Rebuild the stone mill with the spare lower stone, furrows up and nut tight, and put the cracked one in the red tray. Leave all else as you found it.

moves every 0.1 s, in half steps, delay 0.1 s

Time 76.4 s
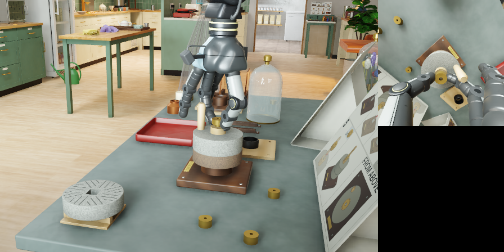C517 R517564468500600500440500580022t500476674i530595676m500521677r470595676e468392449

hold
R500500500501496498500
hold
hold
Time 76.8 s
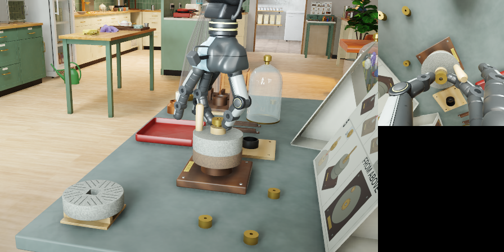C517 R517564468500600500429500571022t500476674i530595676m500521677r470595676e468392446

hold
R500498500500502500500t500519493m500470487
R500498500500504500500t500506498m500491497
R500498500500508500500t500499500m500500501
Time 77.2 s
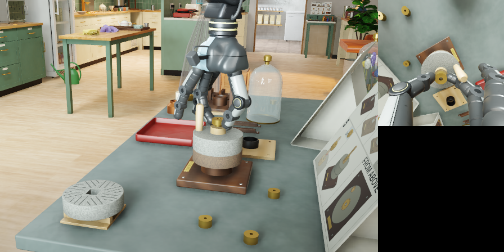C517 R517564468500600500430500572022t500476674i530595676m500522677r470595676e468392445

R500498500500514500500m500501500
R500500500500528500500
R500500500500544500500t500500499m500500499
R500500500498572499500t500498499m500501499
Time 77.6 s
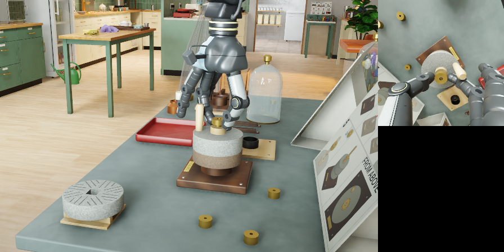C517 R517564468500600500442500581027t500474674i530595676m500524677r470595676e468392447

R500500500498596499500m500501499
R500498500500608500500t500498500e496492562
R500498500500610500500i500505497m500502500r500505497
R500498500500610500500t500499501i500513493m500503501r500513493
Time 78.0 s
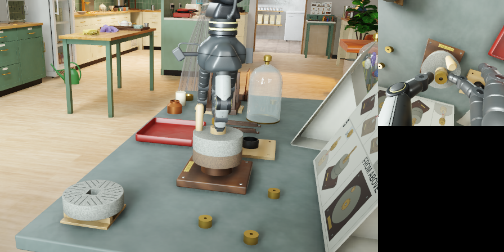C517 R517564468500600501506499600030t500472674i530595676m500525677r470595676e468390456

R500500500497608500500t500499501i500515492r500515492
R500500500499608502500t500498501i500515490m500502501r500515490
R499500502500608500500t500498501i500515490r500515490
R498500499498610499500i500512491r500512491
